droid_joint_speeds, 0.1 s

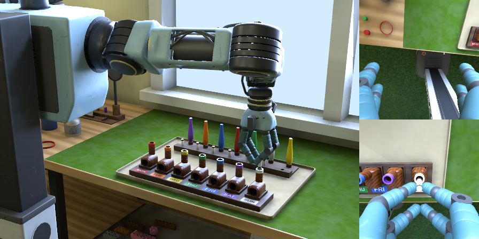R joints 48 99 -69 118 -95 69 -63, 339 -436 912, 0 0 -100, -10 -100 0, 5, tips 19 -10 131, 19 11 131, -19 8 130, -19 -5 130. L joints 94 62 -76 136 -76 101 -14, 323 181 1087, 0 0 -100, 0 -100 0, 112, tips 19 66 131, 19 -66 131, -19 -66 131, -19 66 131. Torso joints 739. Base. Camera -828 -816 1439, 84 43 -33, 46 -89 -1

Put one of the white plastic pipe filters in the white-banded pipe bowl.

[-0.07, -0.08, -0.06, -0.08, -0.08, -0.11, 0.01, 1.00, 0.000, 0.000, 0.000, 0.000, 0.000, 0.000, 0.000, 0.000, 0.000, 0.000, 0.000, 0.000, 0.00, 0.00, 0.00, 0.00, 0.00, 0.00, 0.00, 0.00, 0.000, 0.000, 0.000, 0.000, 0.000, 0.000, 0.000, 0.000, 0.000, 0.000, 0.000, 0.000, 0.000, 0.000, 0.000, 0.00]
